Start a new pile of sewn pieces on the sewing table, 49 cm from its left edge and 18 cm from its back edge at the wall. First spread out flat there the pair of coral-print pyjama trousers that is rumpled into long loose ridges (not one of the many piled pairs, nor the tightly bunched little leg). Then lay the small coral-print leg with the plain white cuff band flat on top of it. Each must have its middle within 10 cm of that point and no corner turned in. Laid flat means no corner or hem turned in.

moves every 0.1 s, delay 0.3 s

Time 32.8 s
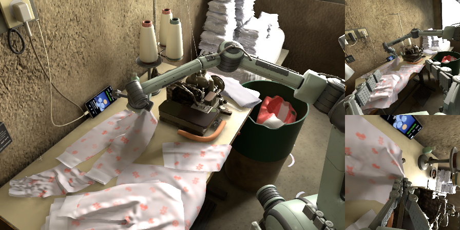C540 R469672459495577564549447569002e546617464 L550630322466507594594506534116e627689258

R506508504497504506500
R503506502498503504500
R501502500
hold
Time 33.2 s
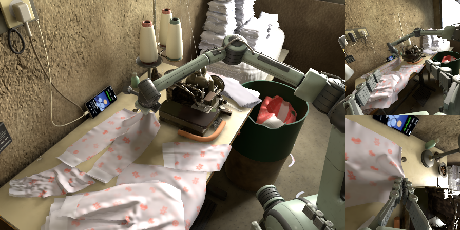C540 R472677462487580559562460568002e550618473 L550630322466507594594506534116e627689258

hold
hold
R500500500
hold
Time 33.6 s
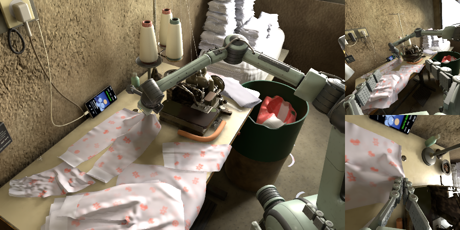C540 R473678462486580558564462567002e551618474 L550630322466507594594506534116e627689258

R500502500
R500504500499500501500
R500507500
R499511500498500502500
R498515498497500503500
R496515496496499503500
